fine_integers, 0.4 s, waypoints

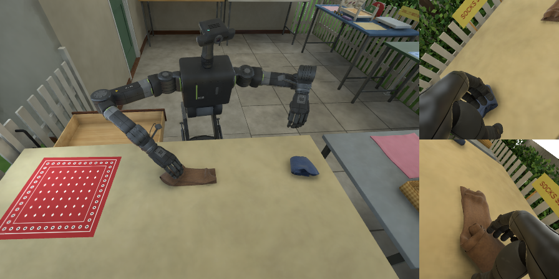R 518 -239 153, 14 17 -97, 61 76 22, 72, tips 15 3 125, 21 90 126, 4 90 126, -13 91 122, -28 92 108. L 443 334 296, 1 0 -100, -91 42 -1, 40, tips 15 -19 124, 21 -74 125, 4 -74 125, -12 -74 122, -28 -77 109. Base. Camera 1059 -189 902, -68 15 -72, 19 98 2
51837,-23867,15329,10199,28733,3273,7167,1480,333,12455,2108,9002,12556,411,8997,12566,-1269,9090,12167,-2765,9174,10833,44286,33433,29612,-16825,26461,-114,3988,1488,-1927,12424,2085,-7437,12491,386,-7393,12500,-1228,-7418,12191,-2792,-7689,10917,0,0,0

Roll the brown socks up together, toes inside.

51919,-23808,14672,10207,28711,3273,6511,1522,812,12454,2109,8511,12554,411,8399,12565,-1269,8590,12167,-2764,8572,10934,44285,33421,29611,-16821,26456,-109,4014,1465,-1911,12417,2085,-7415,12472,389,-7409,12488,-1239,-7391,12253,-2786,-7702,10915,0,-9,2
